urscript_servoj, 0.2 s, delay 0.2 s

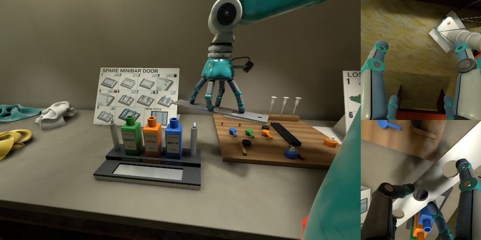R joints 66 99 -74 123 96 -74 -60, 350 -424 981, 0 0 -100, -16 99 0, 34, tips 0 -23 122, 76 0 121, 0 25 122, -76 0 121. L joints 89 78 -44 114 -60 115 -25, 347 300 1224, 0 0 -100, 0 -100 0, 126, tips 0 73 123, 73 0 123, 0 -73 123, -73 0 123. Torso joints 476. Base. Head -46 23. Camera 141 -66 1106, 64 -66 -39, -72 -70 0
servoj([1.1520, 1.7202, -1.2853, 2.1449, 1.6685, -1.2857, -1.0518]) # right
rq_move(186) # right
set_thumb([0.000, -0.023, 0.122]) # right
set_index([0.076, 0.000, 0.121]) # right
set_middle([0.000, 0.025, 0.122]) # right
set_ring([-0.076, 0.000, 0.121]) # right
servoj([1.5505, 1.3562, -0.7706, 1.9832, -1.0559, 2.0036, -0.4295]) # left
rq_move(0) # left
set_thumb([0.000, 0.073, 0.123]) # left
set_index([0.073, 0.000, 0.123]) # left
set_middle([0.000, -0.073, 0.123]) # left
set_ring([-0.073, 0.000, 0.123]) # left
set_torso([0.476])
set_base([0.000, 0.000, 0.0000])
set_head([-0.7967, 0.4038])

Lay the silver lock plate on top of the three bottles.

servoj([1.1905, 1.6154, -1.2588, 2.1258, 1.6603, -1.3449, -1.0576]) # right
rq_move(215) # right
set_thumb([0.000, 0.001, 0.108]) # right
set_index([0.075, 0.000, 0.122]) # right
set_middle([0.000, -0.011, 0.098]) # right
set_ring([-0.076, 0.000, 0.122]) # right
set_base([0.000, 0.000, 0.0001])
set_head([-0.7938, 0.4031])
